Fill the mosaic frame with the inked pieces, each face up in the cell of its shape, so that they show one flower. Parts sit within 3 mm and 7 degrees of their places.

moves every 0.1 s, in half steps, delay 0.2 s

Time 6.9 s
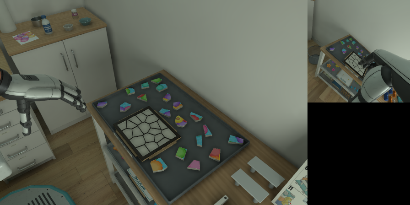C542 R417628374500600500571500570136t521485675i530648677m506649678r482650673l460647646e298545366

hold
B503497499
B510491495
B519482490
B528473486
B536466483
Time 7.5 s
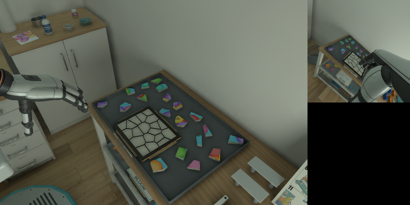C542 R422627373500600500572500569136t521484675i530648677m506649678r482650673l460647646e303545366

B541461480
B545457477
B545457477
B544458478
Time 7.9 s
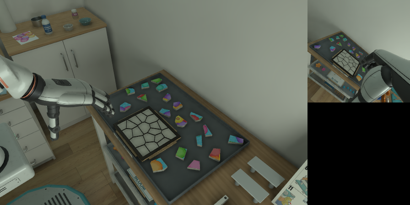C542 R452628365500600500577500564136t521484675i530648677m506649678r482650673l460647646e328545367

B540462480
B534467482
B528473485
B519482490
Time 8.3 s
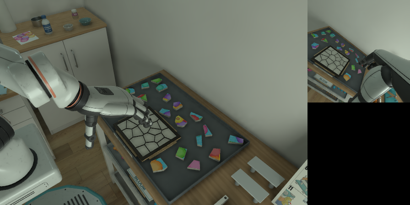C542 R476628356499600500580501560136t521484675i530648677m506649678r482650673l460647646e353545366

B510491495
hold
hold
hold
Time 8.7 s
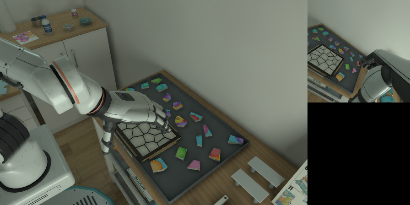C542 R481628354499600500581501559136t521484675i530648677m506649678r482650673l460647646e361545365

hold
hold
R500504500
R500512500e500514500
R500526500e500530500
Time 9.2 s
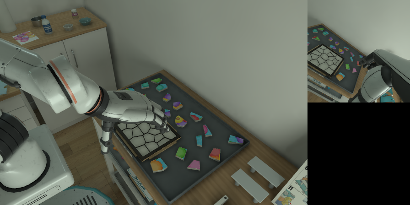C542 R480628354500600500581500559136t521484675i530648677m506649678r482650673l460647646e361545365

R500538500e500540500
R500548500e502542500
R500554500e502542499
R500546500e500542500
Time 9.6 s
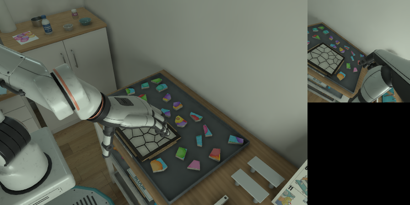C542 R480635354500600500581500559136t521484675i530648677m506649678r482650673l460647646e361553365

R500542500e500542500
R500538500e500540500
R500540500e500540500
R500540500e500542500
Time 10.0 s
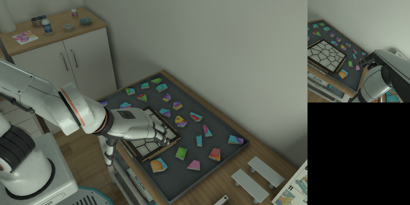C542 R480645354500600500581500559136t521484675i530648677m506649678r482650673l460647646e361562365

R498542500e500542500
R500538500e498540500
R500540500e500540500
R500538500e500542500
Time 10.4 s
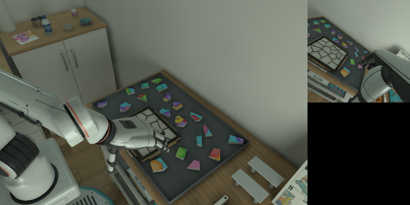C542 R480654354500600500581500559136t521484675i530648677m506649678r482650673l460647646e361570365

R500536500e498542500
R500530500e498542501
R500518500e498530501
R500504500
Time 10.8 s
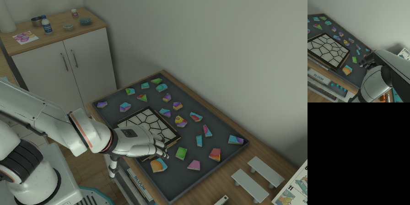C542 R480663354500600500581500559136t521484675i530648677m506649678r482650673l460647646e361580365

hold
hold
hold
hold
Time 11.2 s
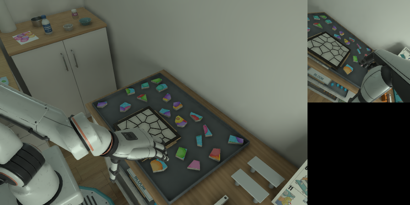C542 R480664354500600500581500559136t521484675i530648677m506649678r482650673l460647646e361581365

hold
Ri498500500m500482499r500493501l500499500
Ri495500500m500444486r500461498l502479508
Ri493500499m502422452r502417467l507436502
Ri494500499m503441433r503422431l510414467
Rm503475449r502459429l506439435
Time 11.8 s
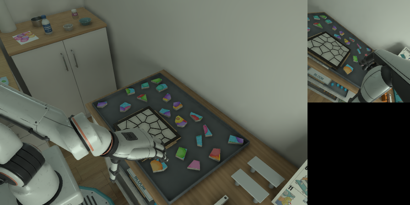C542 R480664354500600500581500559120t521485675i526648677m505604669r482618672l462631652e361581365

Rr501493461l502480444
Rm500499494l500500474
Rr501500497l501500495
R500498500t500504501i500489502l501501497
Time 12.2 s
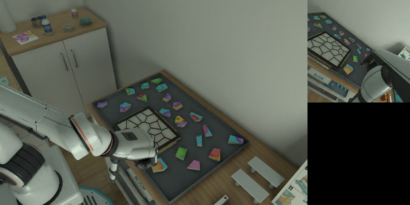C542 R480664354500600500581500558099t521484675i521648676m509562607r485557596l469555590e361581365

R500492500t500509501i500483502l501501497
R500482500t500512501i500483501
R500470500t500513500i500487500r500501500
R500460500t500512500i500487500
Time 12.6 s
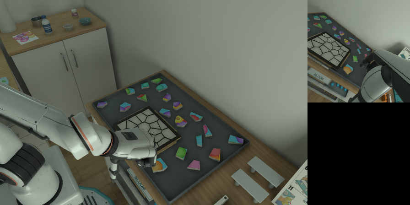C542 R480663354500600500581500559085t522492677i521634678m508562605r486556594l470555585e361581365

R501452502t500512500i500487500
R506450508500496500500t500513500i500487495
R524454518500490500500t500512500i500488487
R545458533500484502500t500510500i501489482
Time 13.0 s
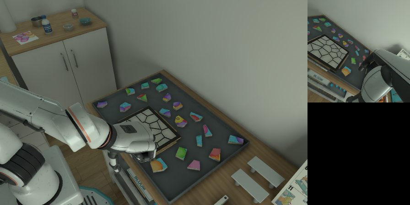C542 R481652355500600500580500559056t522510677i522613676m508562605r486557594l470555585e360581365

R568468551501478502500t500509494i500496491
R582478563502472500500t500510486i501498494
R591490569502468499500t500508484
R590498571500468498500t500505489
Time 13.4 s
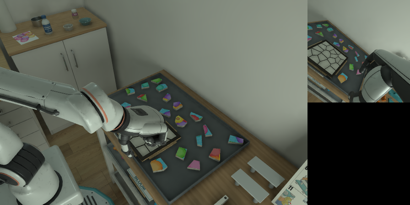C542 R492645363499600499572501569038t522523673i522603661m508562605r486557594l470555585e374578359

R590500571502468499500t500502498i500499499
R592500571503468497500t500503502i501497499m500500498r500500498l500501498
R592502571503468497500t501501497i500501500m501500500r499500500l501500500
R592500571503468497500t501500497m500500501l500500501
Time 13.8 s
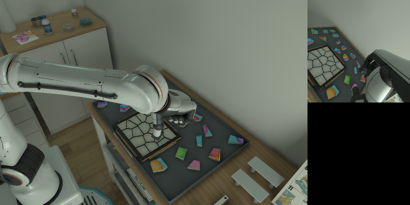C542 R514644380499600499550502586030t522530661i523601658m508562605r486557594l470556584e400580356

R587500566502470499500t500500497r500500501
R582500563502472499500t500500498
R573500556503474497500
R563500548503478497500
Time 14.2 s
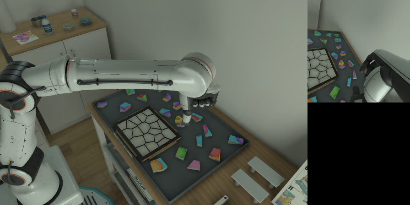C542 R531645393498600498531502595030t523531658i523602658m509562606r486557594l469556585e427590358

R538500530502486499500
R517500514502494499500
R505496503
hold
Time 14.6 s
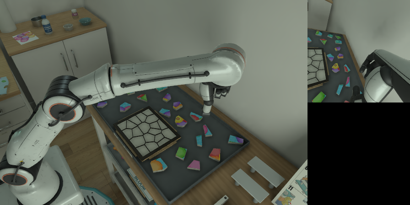C542 R543645402499600499518501598030t523531656i523603658m508562606r486557594l469556585e442601361

hold
hold
hold
hold
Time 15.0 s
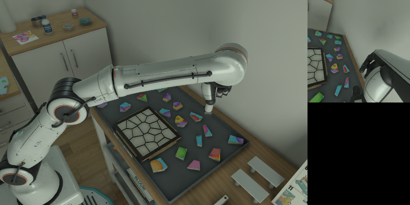C542 R544645402500600500518500598030t523531656i523603658m508562606r486557594l469556585e442601361

R496496499
hold
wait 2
R498504500500502500500t500503498i500497498
R500510502500508500500t501505498i501495498
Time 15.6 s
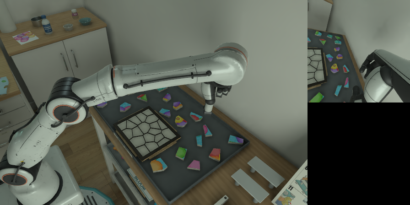C542 R543645402500600500518500598030t523531656i523603658m508562606r486557594l469556585e442600361

R502528509500520500500i501495499
R505546514500532498500i501495500
R508568518500544498500t500502500i500499500
R511580523500554498500t500503499i500499499m500500499r500500499l501500499
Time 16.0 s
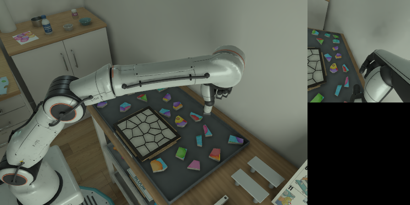C542 R544651404499600500532501595022t524535654i524597656m508562606r486557594l469556585e437597362

R512590526500560498500t500504500i500498500m501500500r500500499l501500500
R512592528501562496500t500501500i500498500m500500499l500500499
R512588526499560496500t500502499i500496499m500500497r500500497l500500497
R511580523499556496500t500498500i500500501m500500501r500500501l500500501
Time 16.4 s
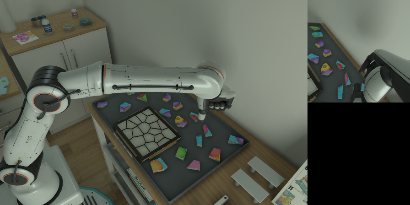C542 R547670409498600500568501573018t524539654i524595656m509562605r486557593l470556584e429591364

R509572521499550496500t500501500i500498500m500500501r500500501l501500500
R508564518499544496500t501500501i500500501m500500502r500500502l501500502
R508560518499540498500
R508554516499536498500
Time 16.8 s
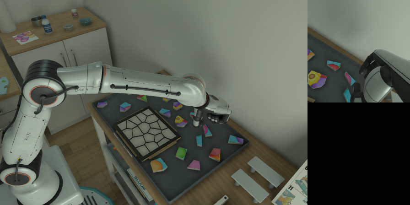C542 R550685413498600500589501546017t524539654i524593656m509561605r486557593l470556584e427591369

R507544514499530496500
R502528509499520498500
R501512506499510498500
R502502500499504498500
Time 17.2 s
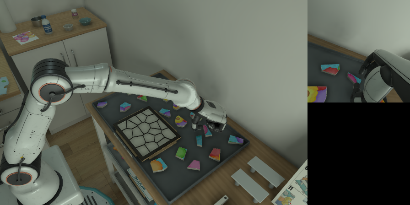C542 R551696416499600501597501523017t525539654i524594657m509561605r486557594l470555585e430593373

hold
hold
R497506503
R499514506500502500500
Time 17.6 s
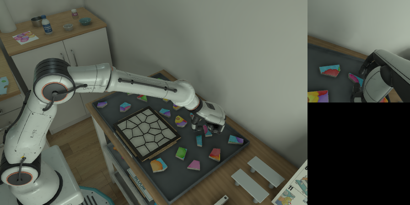C542 R552697417500600500598500520017t525539654i524594657m509561605r486557594l470555585e430593373

R499518506
R501516502
R500512500
R498510500
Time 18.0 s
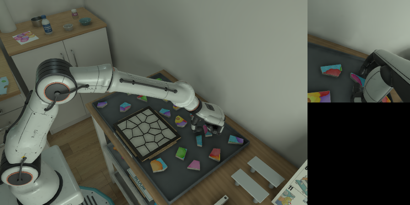C542 R552701418500600500598500519017t525539654i524594657m509561605r486557594l470555585e431594374

R498510500
R498510500
R498510500i500501500
R496512499
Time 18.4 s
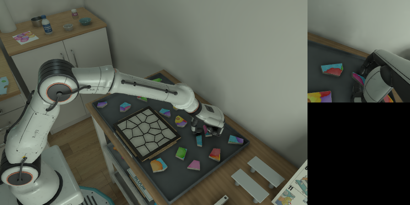C542 R552702418500600500598500519017t525539654i524593656m509561605r486557594l470555585e432595374

Ri499502501
Rt499501501i499502502
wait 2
R497498497t500505501i500496502
R497488497t500511500i501491501
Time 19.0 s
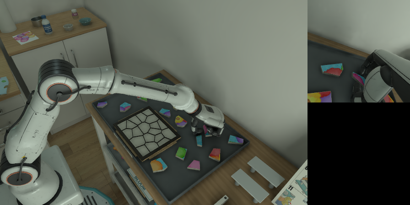C542 R552702418500600500598500519017t524539654i524593655m509561605r486557594l470555585e432595374

R497488497t500501499i500499499r500500499l500500499
Rt501502498i501498498m500500497r500500497l500500498
Rt501504498i501496498m500499495r500500496l501500496
Rm500500495r500500496l501501496
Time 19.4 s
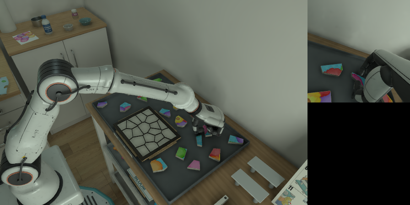C542 R552701418500600500598500519009t524545654i525589656m509562605r486557593l470556584e431594374

Rt500500501i500499501m500501503r500500503l500500502
Ri499501501r500500504
Rt500501500i500498500m500500501r500501501l500500501
Rt500505498i501495498m500500495r500500496l501500496
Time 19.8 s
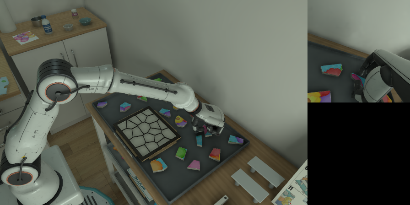C542 R552701418500600500598500519005t525548654i526586656m509562603r486557592l470556583e431594374

Ri501494498l501501496
Rt500501500i500499500m500500503r499500502l500500502
Rt500503499i500498499m500500503r499501501l500500502
R498496500t500505498i500495498m500501497r500501497l500501498
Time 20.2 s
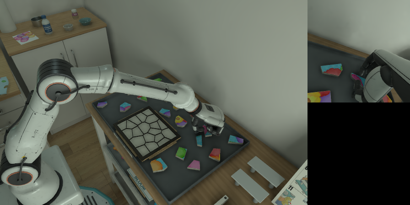C542 R552701418500600500598500519005t525548654i525586656m509562601r486557590l470556581e431594374

R498494500m500500495
R500486500t501506498i501495498m500500495r500500496l501501497
R498478500m500500496r500501496l501501497
R496470499m500500496r500501496l501501497
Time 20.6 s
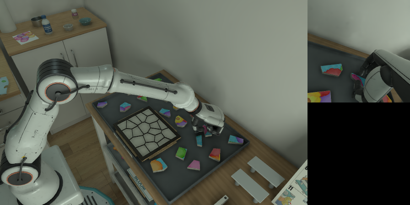C542 R552700418500600500598500519005t525548654i525586656m509562598r486558588l470557579e431594374

R490468500t500506498i501494498m500500496r500501496l500501497
R470474505500496500500m500500496r499501496l500501497
R444482509500490500500
R416490515500486500500m500501497r499501497l500501497
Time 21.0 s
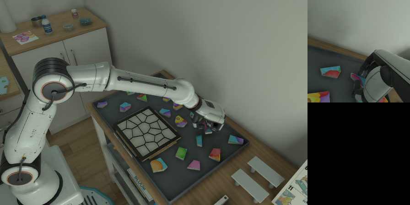C542 R551694418500600500598500519004t525548654i525586657m509562593r486559583l470559575e427592373

R397496519500484500500
R384498522500480502500m500502498r500502498
R384498520500480502500
R386500520500482502500
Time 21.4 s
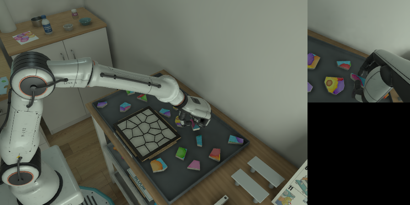C542 R528693422501600500595499532005t525548655i525586657m509564589r486560579l469560572e412584369

R393500518499482504500
R414504515501486504500
R440508510501490504500
R470512505
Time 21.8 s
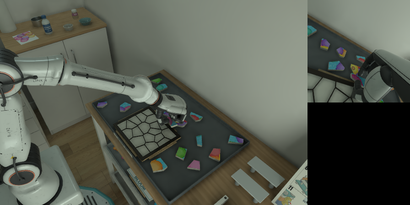C542 R508693426501600499590499543006t525548655i525586657m509564589r486561579l469560572e397580365

R487510503
hold
hold
hold
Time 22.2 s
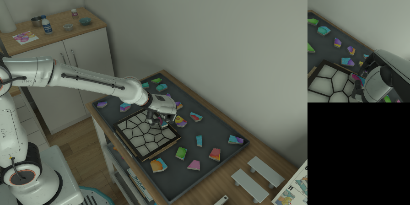C542 R502695427500600499589500545006t525548655i525586657m509564589r486561579l469560572e396579364

hold
R500504498
R500508498
R500512498
